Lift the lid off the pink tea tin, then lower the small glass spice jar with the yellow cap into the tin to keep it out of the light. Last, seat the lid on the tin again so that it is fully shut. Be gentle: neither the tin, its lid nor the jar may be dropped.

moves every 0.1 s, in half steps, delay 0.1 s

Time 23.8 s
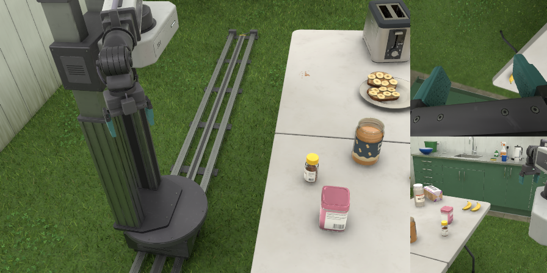C539 R435664466501600492592503540094e433616495

hold
R508500499502504501500
R521500498506512502500
R534500498510522503500
R534500498510522503500
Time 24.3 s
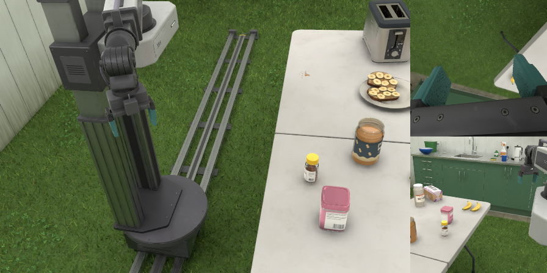C539 R438664466499600495594502535094e434616494

hold
R506502499
hold
hold
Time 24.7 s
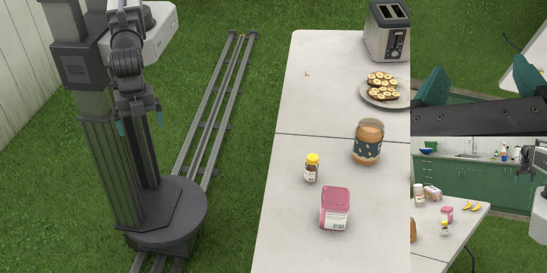C539 R441664466498600498596502527094e439616492

hold
R511498498500490497500
R522498497499476494500
R539500494497458490500
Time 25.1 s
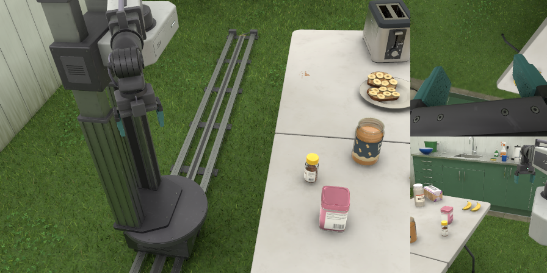C539 R443664466499600498595501531094e439616492

R553500492496442489500
R567498490492428487500
R576496489489420484500
R578496488485418484500
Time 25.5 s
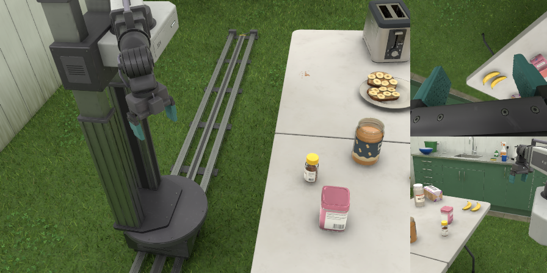C539 R454664464508600496574497567094e444616491

R578496488482416484500
R577494490481416486500
R580492490478416486500
R578490488474418485500
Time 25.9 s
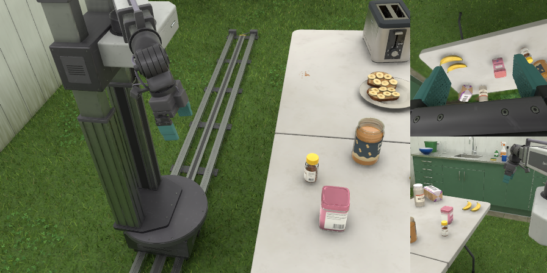C539 R469663462521597493524502597094e451616490

R577488490471418486500
R577488490470420487500
R577486490467422488500
R577484490464422488500
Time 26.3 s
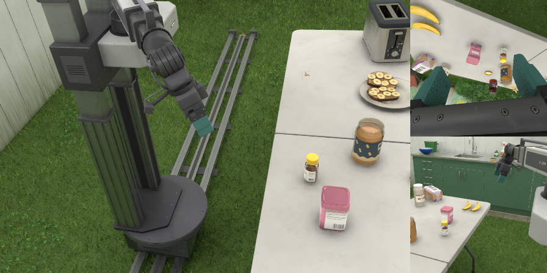C539 R485661460535593489470522593094e458616489

R576484489461422489500
R576482489457424491500
R576482489456426489500
R576480492453426490500
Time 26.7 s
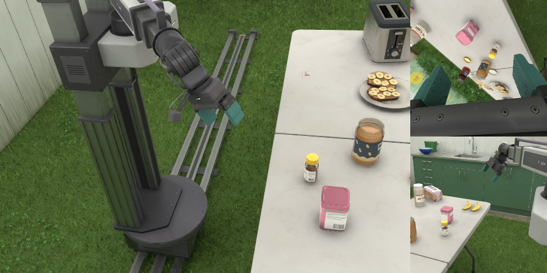C539 R500658458547587486431546556094e466616487

R574480490450428490500
R572480491446430492500
R572478491446432492500
R572478491443436493500
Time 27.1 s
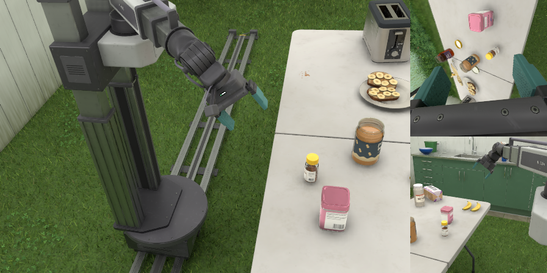C539 R515654456559579484420560499094e474616486

R572476491440436493500
R569476491438438494500
R569474491436440495500
R567472490434444496500
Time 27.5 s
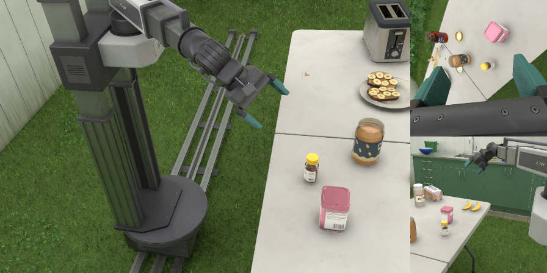C539 R529650454569569481435550443094e481616485

R566472492434446496500
R559474494438452496500
R551476495445460497500
R538480496457470498500
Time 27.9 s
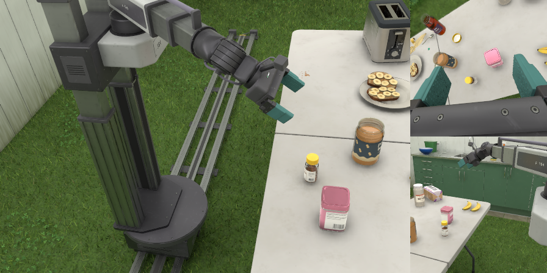C539 R541645453578559480463518409094e489616484

R527486497470480497500
R516492499483488500500
hold
hold
